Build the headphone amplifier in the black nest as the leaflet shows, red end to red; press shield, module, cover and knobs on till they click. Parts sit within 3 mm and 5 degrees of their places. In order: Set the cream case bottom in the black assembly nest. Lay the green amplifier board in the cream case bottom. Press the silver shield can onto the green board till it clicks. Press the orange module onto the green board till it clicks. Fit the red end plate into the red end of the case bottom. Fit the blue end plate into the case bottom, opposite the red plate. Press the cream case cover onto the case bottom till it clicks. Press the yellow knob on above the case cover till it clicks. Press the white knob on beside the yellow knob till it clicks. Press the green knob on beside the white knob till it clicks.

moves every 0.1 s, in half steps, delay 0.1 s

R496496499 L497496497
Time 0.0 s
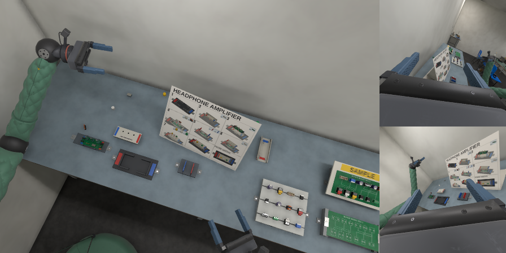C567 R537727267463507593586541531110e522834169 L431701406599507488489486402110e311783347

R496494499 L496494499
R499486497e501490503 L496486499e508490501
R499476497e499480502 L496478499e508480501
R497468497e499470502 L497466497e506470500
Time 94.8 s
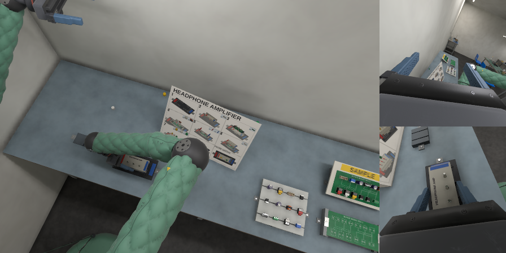C567 R448798332570568477469500405065e506689305 L431642406599507488489486402110e311723347

R501480496
R503466499
R503442503e506468500
R506426513500496500497e508452501
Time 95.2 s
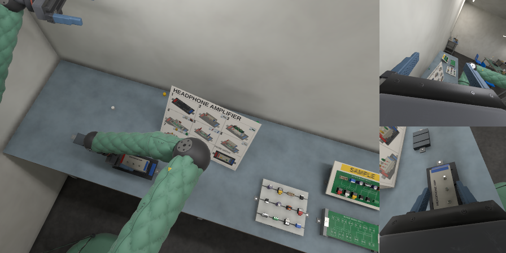C567 R449794331570568477469500405065e508687304 L430641406599507488489486402110e311723347

R517436548500484500500e498454506
R528462584501474498500e488462511
R535482606501468498495e475470517
R538494611501464498494e473478516 Le508500501
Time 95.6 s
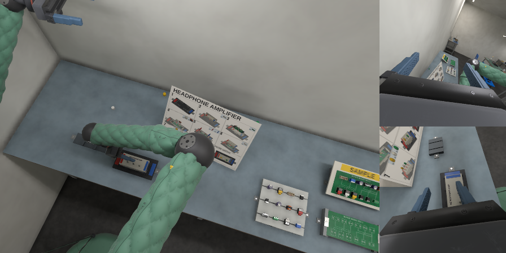C567 R452782342572568485479500402062e508676305 L431641406599507488489486402110e311723347

R539498613501462498500e473484516 Le510498501
R539496613501464498500e476488515
R537496612501464498500e478494514
R536498610503464499495e484504509
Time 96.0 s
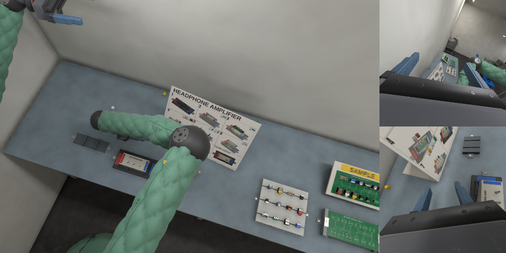C567 R460782366574567504505499400056e504670307 L431642406599507488489486402110e311723347

R536496614503462499500e497530501 Le513500500
R535498612503462499497e500538500
R536498610503464499500e492530504
R534498609503464499497e495544502
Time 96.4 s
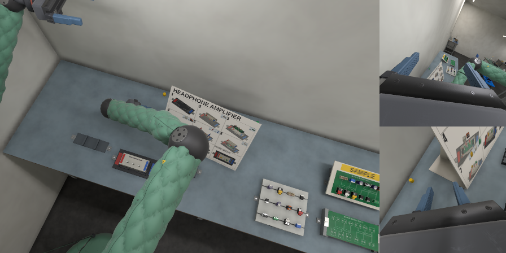C567 R467781391571566523531499405048e504671307 L430642406599507488489486402110e311723347

R535498612503464499500e496546501
R533506605503464499500e485542507
R529516599503466499500e472538514
R523532580503472499500e468550514
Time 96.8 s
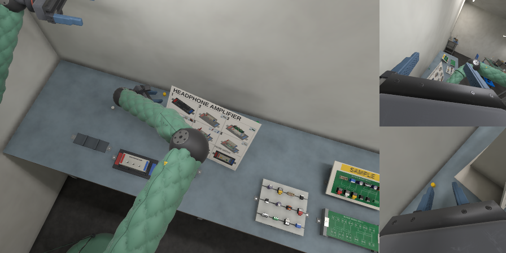C567 R475782415564565541554499416045e504676307 L431642406599507488489486402110e311723347

R518548553502480501500e465558515
R510556527502488501497e466564512
R502552511502494501497e476574502
R499538502502498501497e484574497
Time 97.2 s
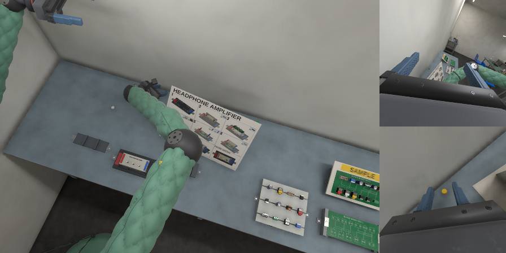C567 R479791428558564550566499425045e500683309 L431642406599507488489486402110e311723347

R501522496e486556497
R501508496
hold
hold
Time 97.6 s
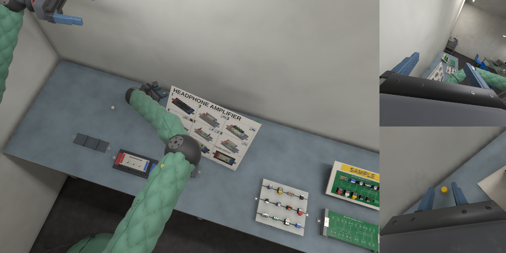C567 R479797429557564551567500426042e500691308 L431642406599507488489486402110e311723347

hold
hold
R506508502
R510518508
R511522506
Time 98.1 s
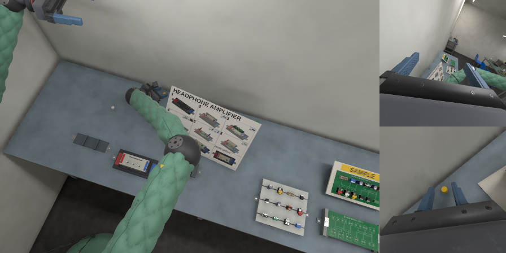C567 R479798429557564551567500426042e500692308 L431642406599507488489486402110e311723347

R509520505
R506514502
R501508498
R499502496
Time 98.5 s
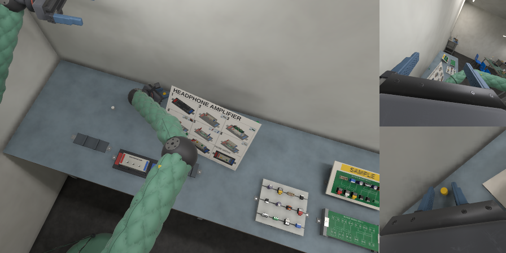C567 R481803431557564551567500426042e498696308 L431642406599507488489486402110e311723347

hold
hold
R501498498500500500465
hold
hold
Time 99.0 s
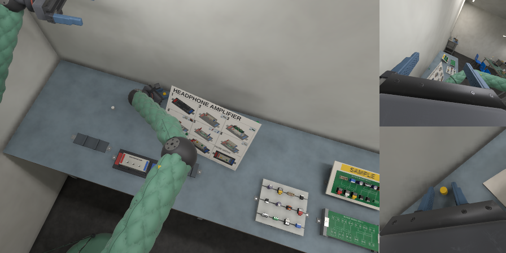C567 R481804431557564551567500426042e498696308 L431642406599507488489486402110e311723347

hold
R501496496
hold
R501486496
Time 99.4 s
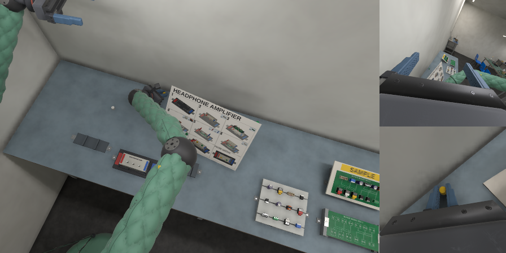C567 R481804431557564551567500426016e498696308 L431642406599507488489486402110e311723347

R501470498
R501446498
R501420496e505462504
R495408479
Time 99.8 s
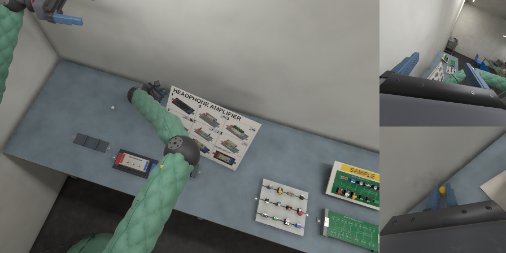C567 R481796431557564551567500426016e500693307 L431642406599507488489486402110e311723347

R481416451
R471440424
R463470406e526484486
R460492395e522490486
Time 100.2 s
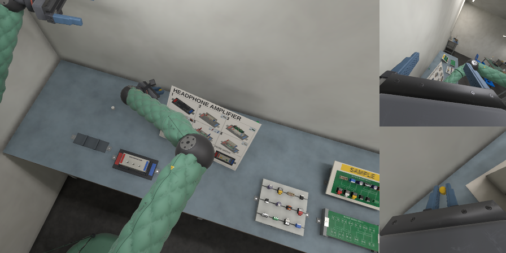C567 R476781419557564552567500426016e509680304 L430641406599507488489486402110e311723347

R458500390
R457500394
R456502389
R456500389e512506491
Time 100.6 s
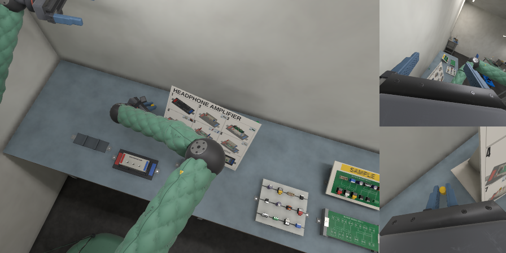C567 R467781397557564552567500426016e516676299 L431642406599507488489486402110e311723347

R457500392e506504496
R457500394e503512497
R455500391e503516497
R456500389e498520499
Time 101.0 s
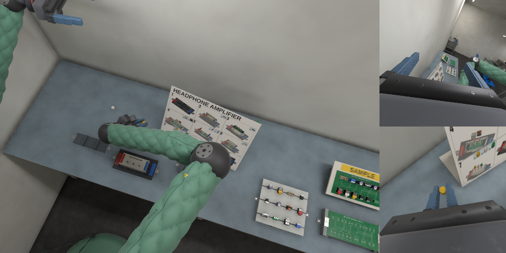C567 R458781374557564552567500426016e520676297 L431642406599507488489486402110e311723347

R457500392e492520504
R457500392
R456502389
R457504394
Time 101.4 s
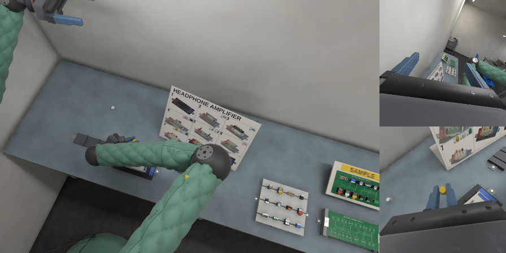C567 R448781351557564552567500426016e521678296 L431642406599507488489486402110e311723347

R460514403e479536512
R471524426
R484530461
R495526485
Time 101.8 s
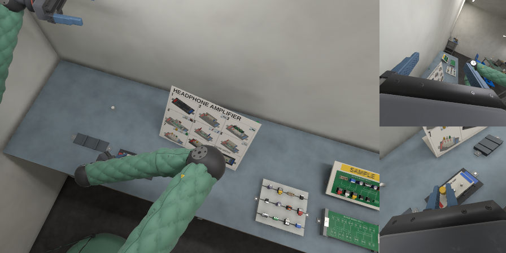C567 R441784334557564551567500426016e518684297 L431642406599507488489486402110e311723347

R499516496
hold
hold
hold
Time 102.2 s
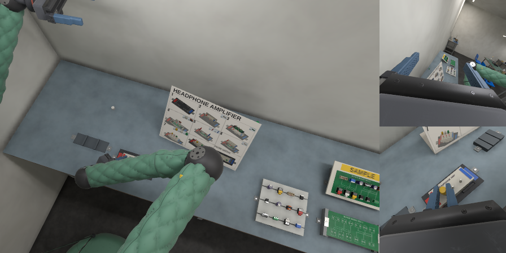C567 R441788333557564551567500426016e517688298 L431642406599507488489486402110e311723347

R499500496
R499504496
R497508497
R499510497
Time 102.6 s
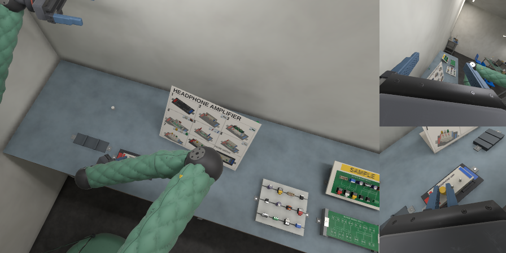C567 R441788333557564551567500426016e517688298 L431642406599507488489486402110e311723347

R499510497
R501508498
R499508497
R499508497
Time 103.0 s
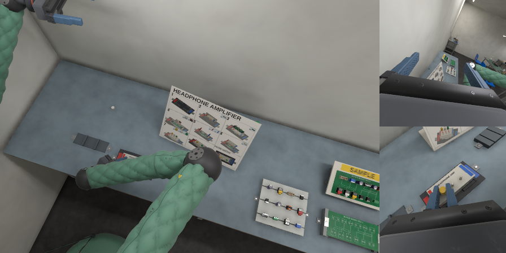C567 R441791333557564551567500426016e516690298 L431642406599507488489486402110e311723347

R501510498
R501510498
R501508498
R501510498
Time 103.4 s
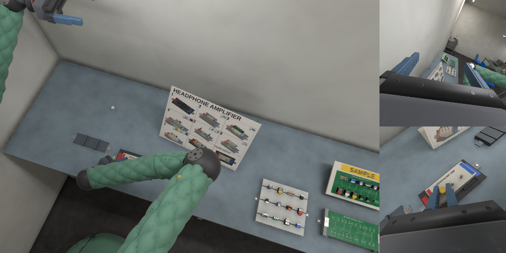C567 R441793333557564551567500426016e515692298 L431642406599507488489486402110e311723347

R501514498
hold
hold
R501508498
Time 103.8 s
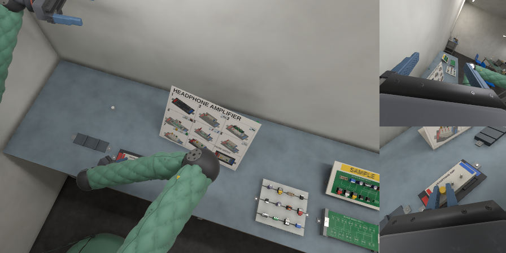C567 R441793333558563552567500425016e515692298 L431641405599507488489486402110e311723347

R501504498499500502500
R501502498
R499498496500500500510
hold
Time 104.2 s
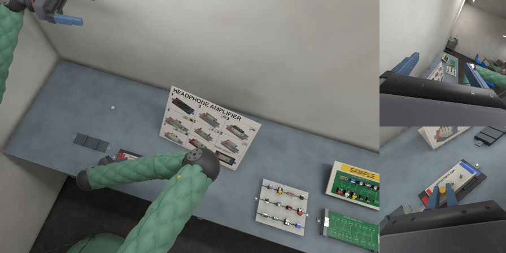C567 R441793333558563552567500425016e515692298 L431642406599507488489486402110e311723347

R499498497
hold
R501494498500500500505
R501480498
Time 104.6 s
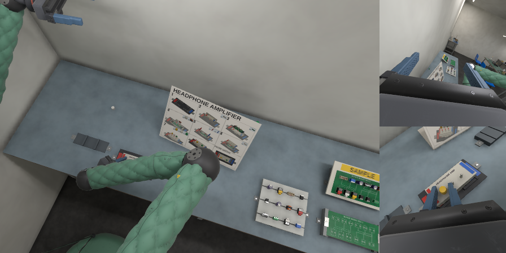C567 R440793333558563552567500425031e515693298 L431642406599507488489486402110e311723347

R501464498500500500512
R501448498e511464500
R501436498e511456500
R501442498499500502500
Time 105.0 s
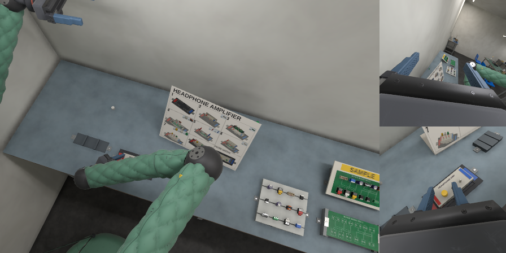C567 R441785333558563552567500426043e516688298 L431642406599507488489486402110e311723347

R501458498
R501476498
R501488498
hold
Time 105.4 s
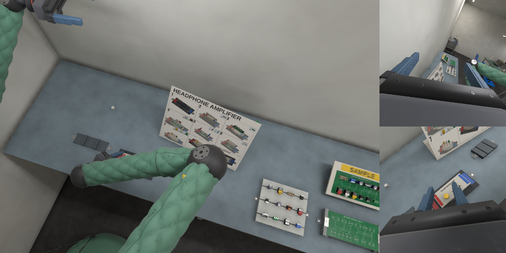C567 R441778333557564551567500426043e519682297 L431642406599507488489486402110e311723347

hold
hold
R498498499
R496498505501498503500
R491500514504496506500
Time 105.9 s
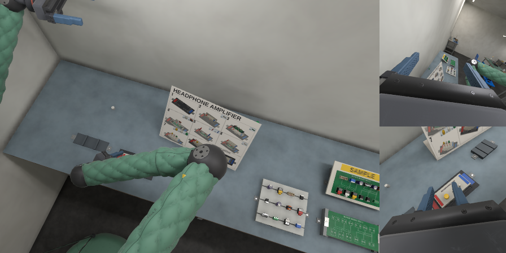C567 R440777333557564551567500426043e519682297 L431642406599507488489486402110e311723347

R483500524507494509500
R475500536511492512500
R469498546513490517500
R461496558518488521500
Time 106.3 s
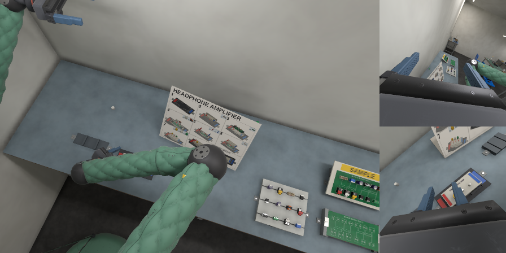C567 R436778340550565558570510429043e519682297 L431642406599507488489486402110e311723347

R454492566520484522500
R447488573521480524500e504518495
R441482579525478526500e506522494
R436474586529474527500e504520495
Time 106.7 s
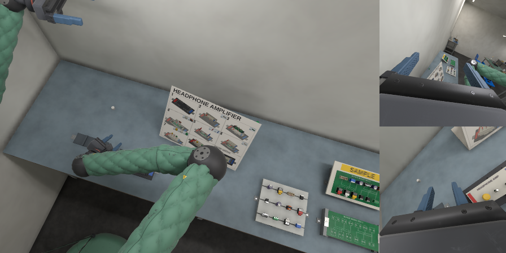C567 R426777355531562572574532441043e519684297 L431642406599507488489486402110e311723347

R432464586529470527500e501516496
R427456587529466525500e505524493
R424448584530462523500e505524493
R426442578531458521500e505526491
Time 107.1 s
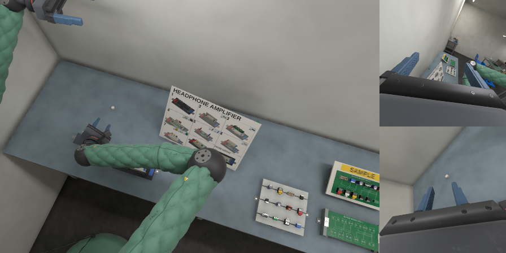C567 R411769374503549587576555467043e519687296 L431642406599507488489486402110e311723347

R429438569530456517500e503526492
R432438561531454513500
R436440550529454508500
R441444541529452502500
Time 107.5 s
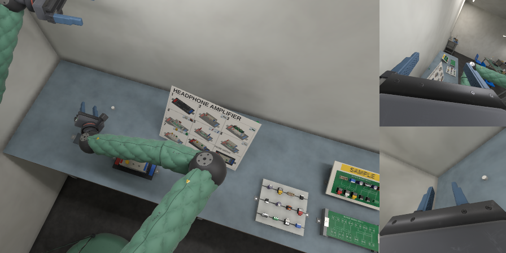C567 R396757389470529591574567503043e520691295 L431642406599507488489486402110e311723347

R448452533527450497500e501532492
R459466522524452491500
R469478515522456486500
R479490512518458479500
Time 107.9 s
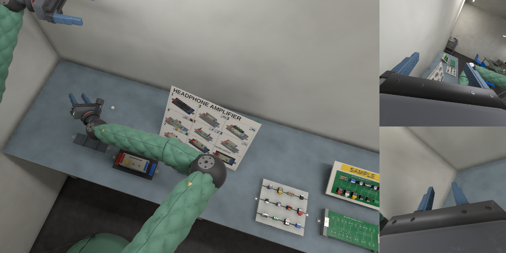C567 R385749396441515579569560541043e520695293 L431642406599507488489486402110e311723347

R489504507516460474500
R498516506514464471500e500542489
R511528506511468470500e497544490
R520534509507472467500
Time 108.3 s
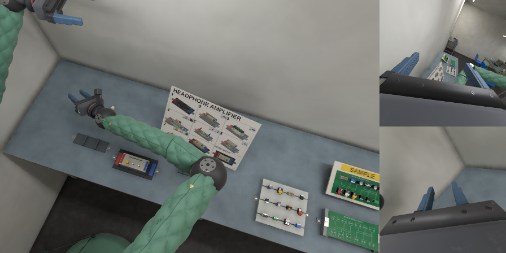C567 R384751398424520562564541565043e521698292 L431642406599507488489486402110e311723347

R530542511504476463500
R537544509502480463500e496554486
R545546510500484464500e493554489
R551546511500488464500e493550489
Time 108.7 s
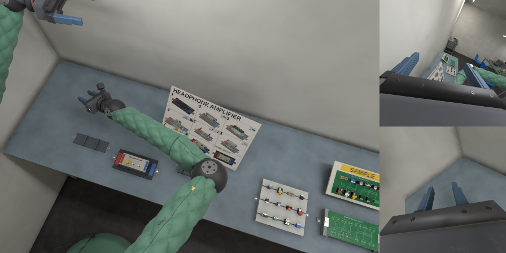C567 R391762401423540550560522577043e522700291 L431642406599507488489486402110e311723347

R553542512499492466500e493544491
R555542513499494468500e492538493
R551534511497496473500e491530497
R547530510498496476500e489522500
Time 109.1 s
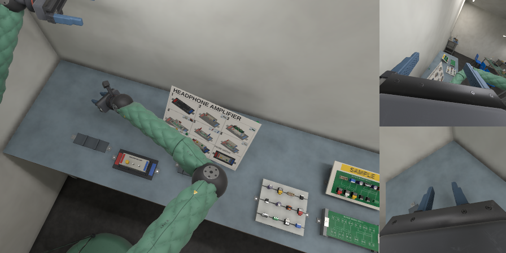C567 R403772404432558544559508580043e523705289 L431642406599507488489486402110e311723347

R542524506497498478500e489520502
R534518506498500482500e489518502
R526510505498500487500e489518502
R516506501
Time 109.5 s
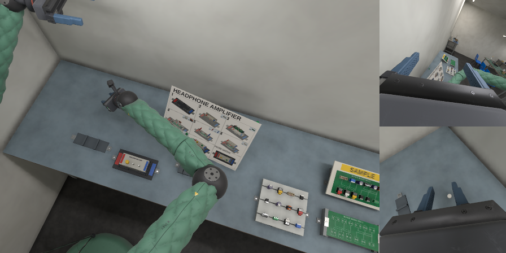C567 R412777406440568542559501581043e523707288 L431642406599507488489486402110e311723347

hold
R501498498501500498500
R499496497
hold
